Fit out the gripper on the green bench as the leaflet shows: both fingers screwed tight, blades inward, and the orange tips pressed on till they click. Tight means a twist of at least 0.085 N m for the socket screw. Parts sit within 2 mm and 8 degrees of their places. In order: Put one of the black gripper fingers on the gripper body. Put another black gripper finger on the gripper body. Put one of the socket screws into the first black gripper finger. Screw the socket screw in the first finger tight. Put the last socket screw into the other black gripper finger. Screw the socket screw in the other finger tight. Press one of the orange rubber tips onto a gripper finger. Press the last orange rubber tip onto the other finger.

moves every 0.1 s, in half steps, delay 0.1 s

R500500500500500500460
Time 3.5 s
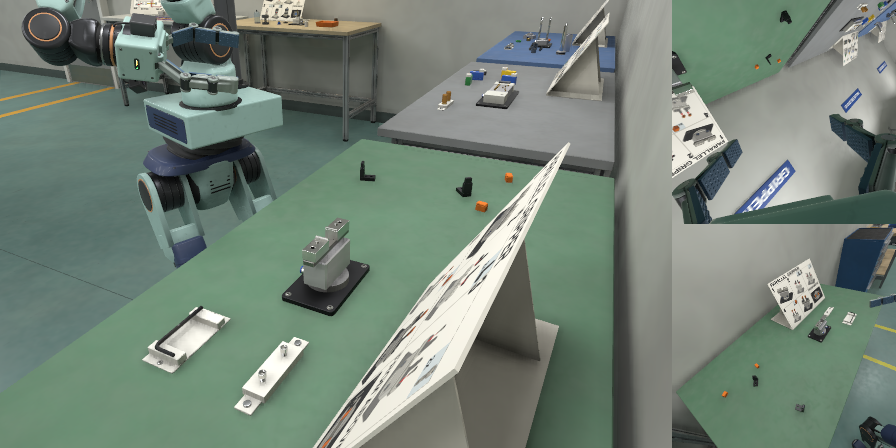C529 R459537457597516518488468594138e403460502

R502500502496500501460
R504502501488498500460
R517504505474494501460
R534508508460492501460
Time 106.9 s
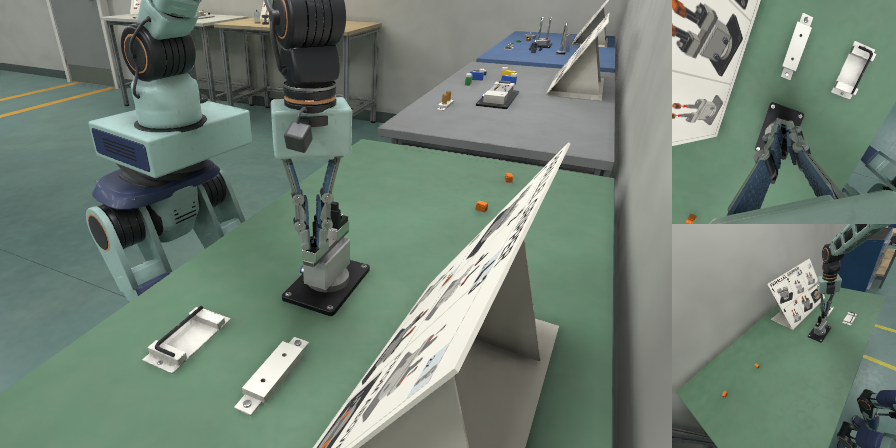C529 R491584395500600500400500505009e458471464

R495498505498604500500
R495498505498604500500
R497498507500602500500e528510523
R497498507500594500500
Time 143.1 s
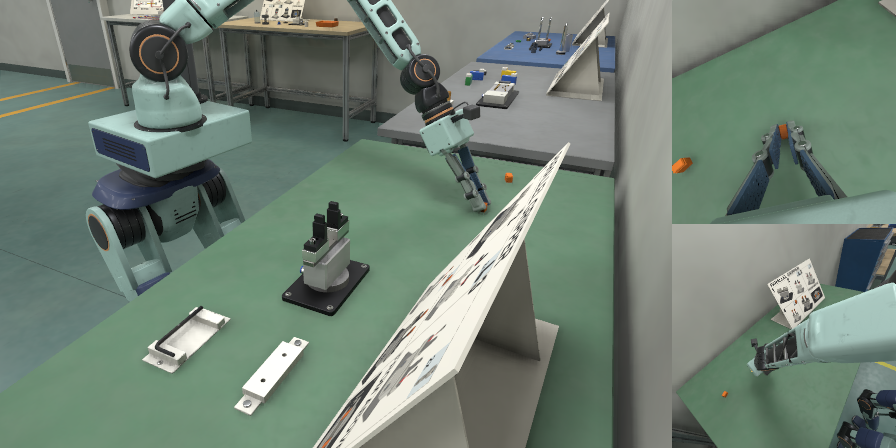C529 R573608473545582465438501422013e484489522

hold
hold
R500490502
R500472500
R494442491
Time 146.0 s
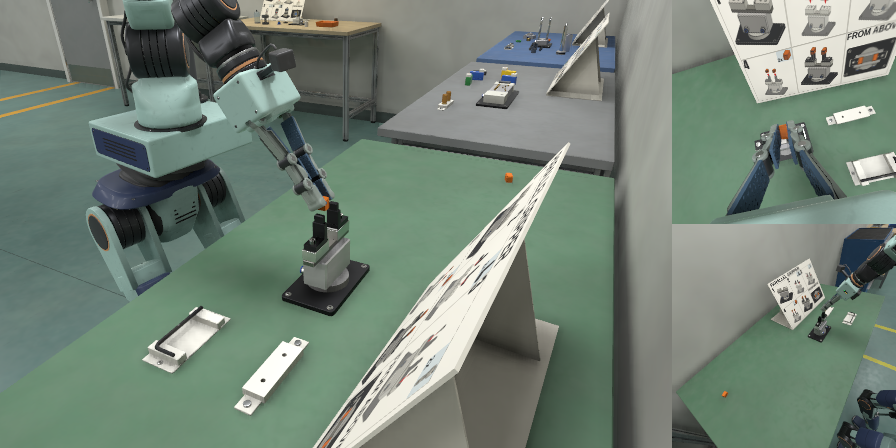C529 R493572402551582474454500411013e420454472

R500498500500498500500
R500500500
hold
hold
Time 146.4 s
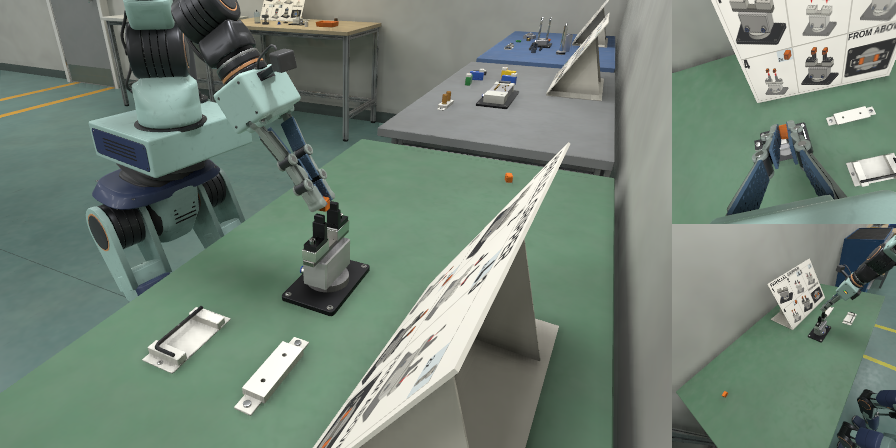C529 R493572402551582475455500411013e420454472

R498502500
R498504498500500498500
R498504498
R496504499
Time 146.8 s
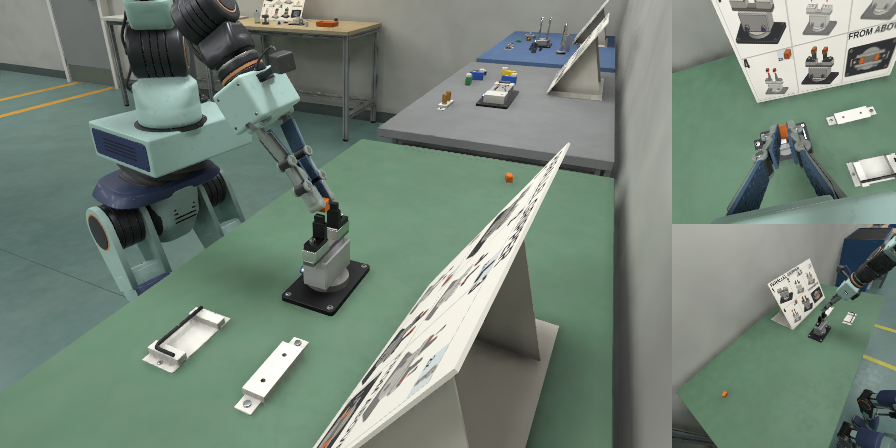C529 R492572402551582474455501411013e419454471

hold
hold
R500506500
R500510500
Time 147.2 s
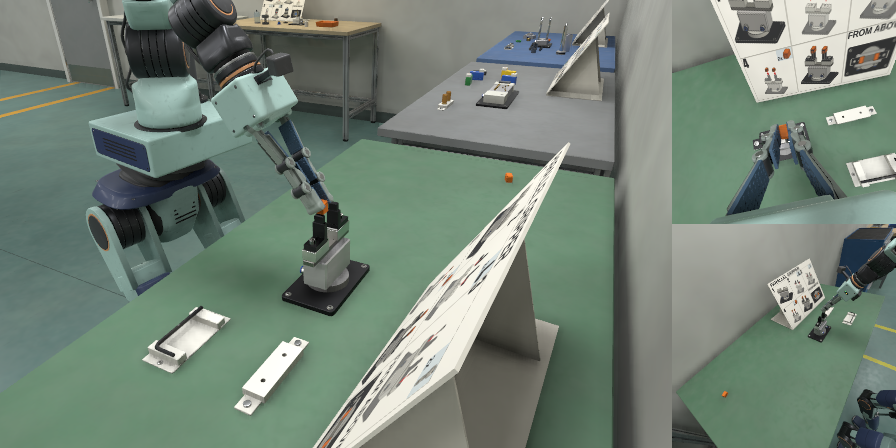C529 R492573402552582474455500411013e419454471

R500510500
R500510500
R500510500
R500510500
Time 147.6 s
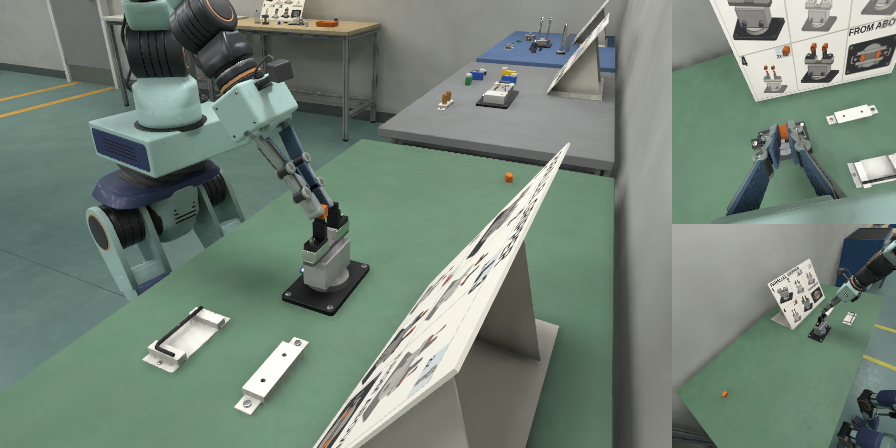C529 R492575402551582474455500411013e419455468

R500512500
R500512500
R500510500
R500516500
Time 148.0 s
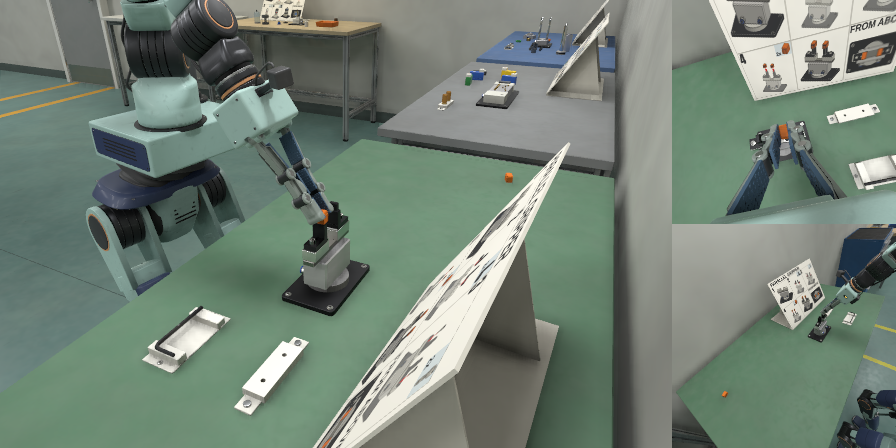C529 R492577402552582474455500411013e418455467

R500520500
R502524500
R502528500
R502502498500500500500
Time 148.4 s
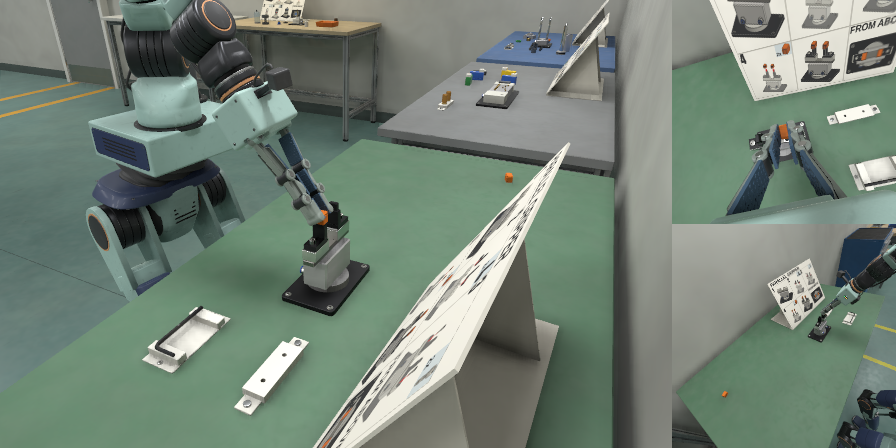C529 R492577402552581474455500411013e417456465

R502502498502502502500
hold
hold
hold
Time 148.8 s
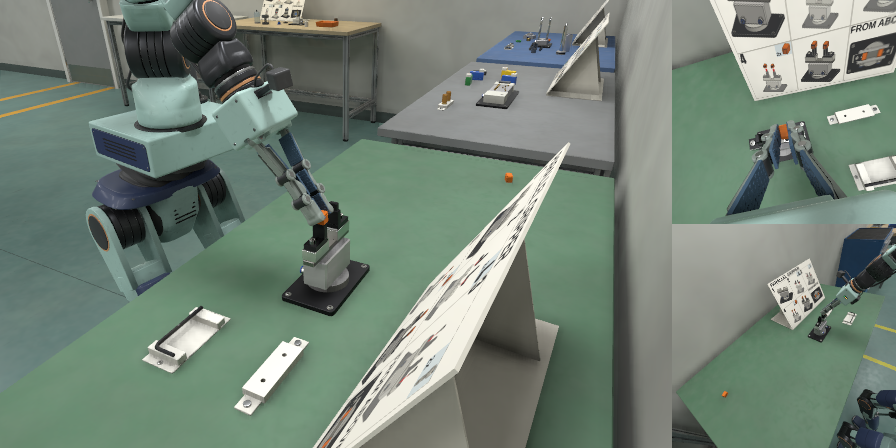C529 R492577402552581474455500411013e417456466

hold
R500500500503502504500
R500498500
hold
